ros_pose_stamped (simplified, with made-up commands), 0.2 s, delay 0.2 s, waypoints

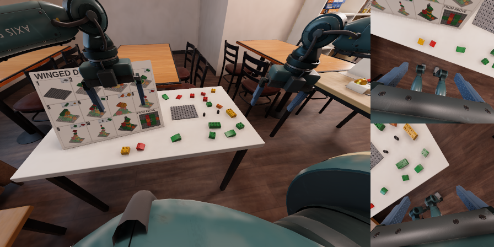R 372 -410 250, 9 1 -100, -47 -88 -5, 110. L 476 69 277, 0 0 -100, 0 -100 0, 110. Base. Head -16 44. Camera 108 -23 504, 70 -21 -69, -28 -96 0
right_pose: {position: {x: 0.3719, y: -0.4105, z: 0.2498}, orientation: {x: -0.968, y: 0.246, z: -0.040, w: 0.018}}
right_gripper: {position: 0.1100}
left_pose: {position: {x: 0.4755, y: 0.0689, z: 0.2771}, orientation: {x: 1.000, y: 0.000, z: 0.000, w: 0.001}}
left_gripper: {position: 0.1100}
base: {forward: 0.0000, left: 0.0000, turn_left: 0.000}
head: {pan: -0.287, tilt: 0.760}

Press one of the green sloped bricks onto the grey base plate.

right_pose: {position: {x: 0.3716, y: -0.4435, z: 0.2144}, orientation: {x: -0.928, y: 0.370, z: -0.039, w: 0.030}}
left_pose: {position: {x: 0.4756, y: 0.0690, z: 0.2767}, orientation: {x: 1.000, y: 0.000, z: 0.000, w: 0.000}}
